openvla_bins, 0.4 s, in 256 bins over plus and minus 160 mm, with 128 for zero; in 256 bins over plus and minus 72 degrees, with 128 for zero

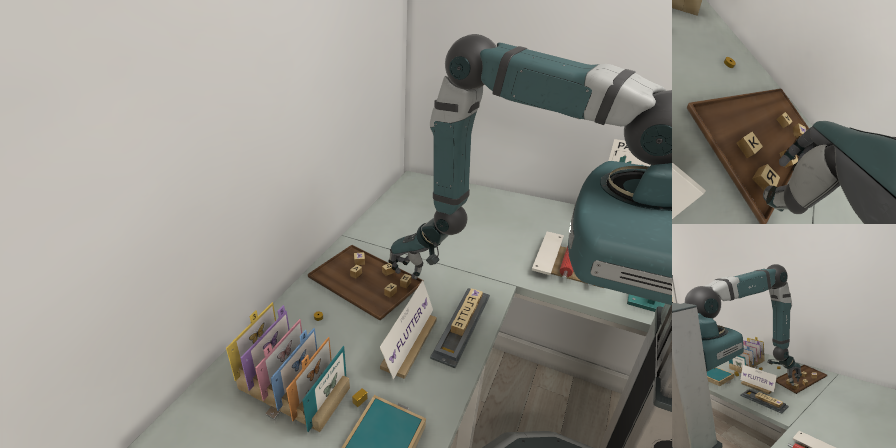R 189 130 1256, 13 78 61, -84 -25 48, 20, tips 15 23 124, 15 71 125, 6 44 74. Camera 847, -6 -84 -54

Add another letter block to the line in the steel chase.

129 138 135 128 128 128 49 128 128 128 128 127 128 128 128 127
